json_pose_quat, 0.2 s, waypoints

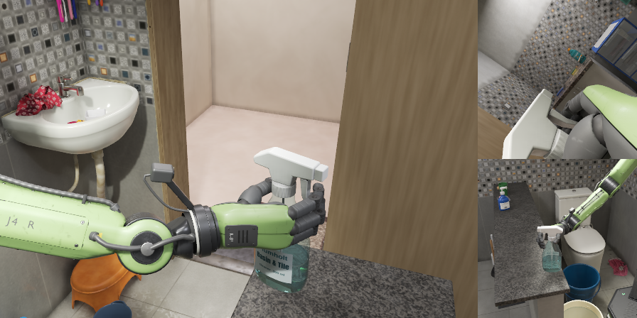R 620 -413 183, 86 51 0, 51 -86 0, 34, tips 15 24 124, 21 75 125, 4 70 125, -12 70 122. Camera 327 -843 506, 37 80 -48, 91 -42 1
{"arm": {"position": [0.620, -0.413, 0.183], "rotation": [0.189, -0.681, -0.188, -0.682], "gripper": 0.034, "thumb": [0.015, 0.024, 0.124], "index": [0.021, 0.075, 0.125], "middle": [0.004, 0.070, 0.125], "ring": [-0.012, 0.070, 0.122]}}

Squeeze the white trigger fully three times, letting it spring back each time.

{"arm": {"position": [0.639, -0.411, 0.198], "rotation": [0.183, -0.682, -0.182, -0.684], "gripper": 0.019, "thumb": [0.016, 0.032, 0.122], "index": [0.021, 0.070, 0.125], "middle": [0.004, 0.067, 0.124]}}
